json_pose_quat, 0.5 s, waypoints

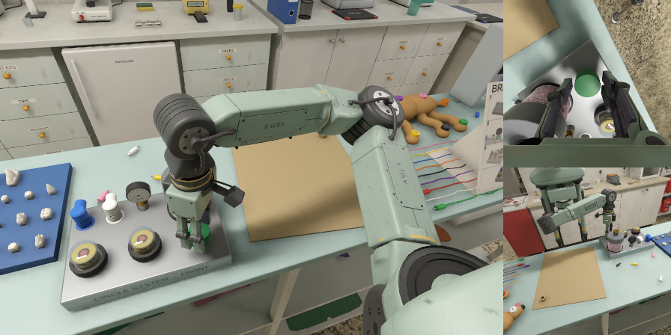R 505 243 92, 0 0 -100, -85 53 0, 50. Base. Camera 192 255 558, 68 -24 -69, -28 -96 5
{"arm": {"position": [0.505, 0.243, 0.092], "rotation": [0.001, 0.485, -0.874, 0.000], "gripper": 0.050}, "base": [0.000, 0.000, 0.000]}

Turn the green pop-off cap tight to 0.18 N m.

{"arm": {"gripper": 0.038}}
